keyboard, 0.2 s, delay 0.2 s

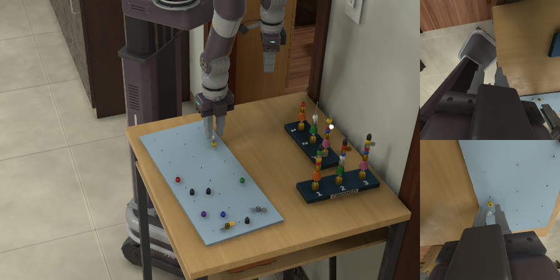R 20 1077 1469, 0 100 0, -91 0 -41, 23. L 187 1030 1750, 0 100 1, 2 1 -100, 26. Camera 1937, 0 60 80, 100 -1 0

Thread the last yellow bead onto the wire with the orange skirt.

-
